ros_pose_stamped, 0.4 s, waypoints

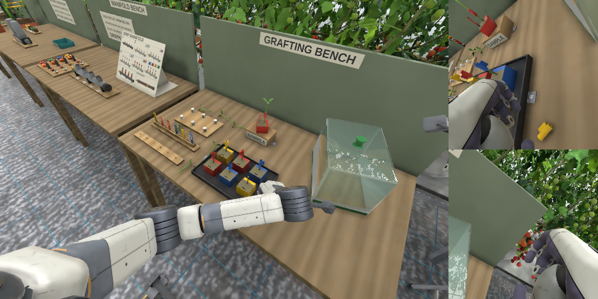R 549 -375 343, 35 -19 -92, 81 -43 40, 20, tips 16 23 106, 17 71 107, 6 44 74, -10 40 66, -21 39 59. L 512 -35 47, -3 16 -99, -98 -19 0, 27, tips 16 -18 107, 16 -75 108, 6 -44 74, -10 -40 66, -21 -39 59. Base. Head 15 45. Camera 129 21 665, 68 18 -71, 26 -97 0
right_pose: {position: {x: 0.5490, y: -0.3754, z: 0.3434}, orientation: {x: 0.840, y: 0.503, z: 0.103, w: 0.174}}
right_gripper: {position: 0.0195}
right_thumb: {thumb_x: 0.0164, thumb_y: 0.0230, thumb_z: 0.1060}
right_index: {index_x: 0.0172, index_y: 0.0714, index_z: 0.1073}
right_middle: {middle_x: 0.0058, middle_y: 0.0435, middle_z: 0.0737}
right_ring: {ring_x: -0.0102, ring_y: 0.0401, ring_z: 0.0659}
right_little: {little_x: -0.0212, little_y: 0.0390, little_z: 0.0594}
left_pose: {position: {x: 0.5116, y: -0.0347, z: 0.0469}, orientation: {x: -0.770, y: 0.632, z: 0.065, w: 0.052}}
left_gripper: {position: 0.0269}
left_thumb: {thumb_x: 0.0161, thumb_y: -0.0176, thumb_z: 0.1066}
left_index: {index_x: 0.0161, index_y: -0.0755, index_z: 0.1080}
left_middle: {middle_x: 0.0064, middle_y: -0.0436, middle_z: 0.0741}
left_ring: {ring_x: -0.0101, ring_y: -0.0400, ring_z: 0.0662}
left_little: {little_x: -0.0213, little_y: -0.0389, little_z: 0.0593}
base: {forward: 0.0000, left: 0.0000, turn_left: 0.000}
head: {pan: 0.258, tilt: 0.784}

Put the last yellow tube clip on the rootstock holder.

right_pose: {position: {x: 0.5491, y: -0.3757, z: 0.3433}, orientation: {x: 0.840, y: 0.503, z: 0.103, w: 0.174}}
right_gripper: {position: 0.0196}
right_thumb: {thumb_x: 0.0165, thumb_y: 0.0225, thumb_z: 0.1066}
right_index: {index_x: 0.0171, index_y: 0.0715, index_z: 0.1073}
right_middle: {middle_x: 0.0058, middle_y: 0.0435, middle_z: 0.0738}
right_ring: {ring_x: -0.0102, ring_y: 0.0402, ring_z: 0.0658}
right_little: {little_x: -0.0209, little_y: 0.0389, little_z: 0.0595}
left_pose: {position: {x: 0.5084, y: -0.0352, z: 0.0237}, orientation: {x: -0.783, y: 0.616, z: 0.067, w: 0.057}}
left_gripper: {position: 0.0196}
left_thumb: {thumb_x: 0.0171, thumb_y: -0.0226, thumb_z: 0.1066}
left_index: {index_x: 0.0173, index_y: -0.0694, index_z: 0.1080}
left_middle: {middle_x: 0.0064, middle_y: -0.0436, middle_z: 0.0742}
left_ring: {ring_x: -0.0102, ring_y: -0.0399, ring_z: 0.0655}
left_little: {little_x: -0.0212, little_y: -0.0394, little_z: 0.0586}
